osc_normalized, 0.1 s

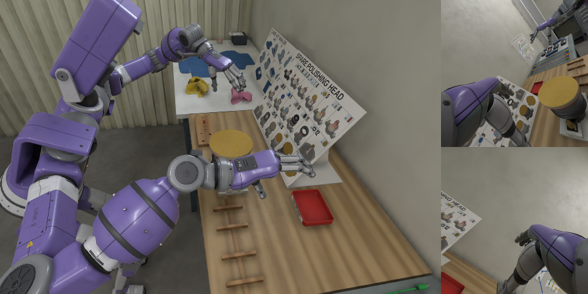R 581 -357 294, 71 -1 -70, 70 0 71, 96, tips 15 -12 123, 21 106 124, 4 106 125, -13 107 122. L 545 109 278, 30 -17 -94, -61 72 -33, 96, tips 15 12 123, 21 -106 124, 4 -106 125, -13 -107 122. Base. Camera 369 -699 703, 15 75 -65, 98 -17 3

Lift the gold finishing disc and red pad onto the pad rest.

[0.000, 0.000, 0.000, 0.000, 0.000, 0.000, -1.00, 0.000, 0.000, 0.000, 0.000, 0.000, 0.000, 0.000, 0.000, 0.000, 0.000, 0.000, 0.000, -0.017, 0.052, -0.052, 0.011, 0.071, 0.046, -1.00, 0.000, 0.000, 0.000, 0.000, 0.000, 0.000, 0.000, 0.000, 0.000, 0.000, 0.000, 0.000, 0.000, 0.000, 0.000]
